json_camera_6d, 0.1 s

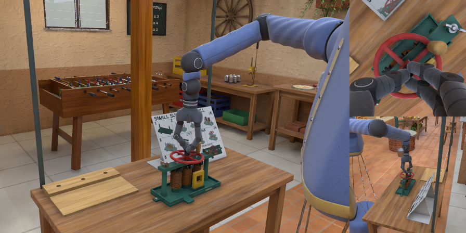R 55 130 1339, -5 96 27, 99 8 -10, 0, tips 0 -7 174, 15 8 177, -15 5 176. Base. Camera 685, 3 -96 -27
{"arm": {"position": [0.055, 0.130, 1.339], "rotation": [0.120, -0.262, 0.957, 0.992, 0.078, -0.103], "gripper": 0.000, "thumb": [0.000, -0.007, 0.174], "index": [0.015, 0.008, 0.177], "middle": [-0.015, 0.005, 0.176]}, "base": [0.000, 0.000, 0.000]}

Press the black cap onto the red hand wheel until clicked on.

{"arm": {"position": [0.055, 0.143, 1.343], "rotation": [0.120, -0.263, 0.957, 0.992, 0.075, -0.104], "gripper": 0.000, "thumb": [0.000, 0.016, 0.161], "index": [0.015, -0.011, 0.167], "middle": [-0.015, -0.012, 0.167]}, "base": [0.000, 0.000, 0.000]}
